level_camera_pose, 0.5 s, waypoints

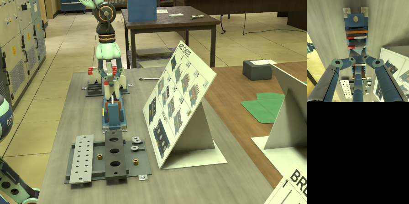R -169 411 1239, 2 100 -5, 91 -4 -42, 0, tips 0 -6 146, 6 3 145, -10 7 146. Base. Camera 530, -1 37 93, 100 3 0
R458603560502600495591496458000t500500500i500500500m500500500 B500500500

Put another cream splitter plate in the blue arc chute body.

R458611560502600496591496458011t500515491i482490487m521487485
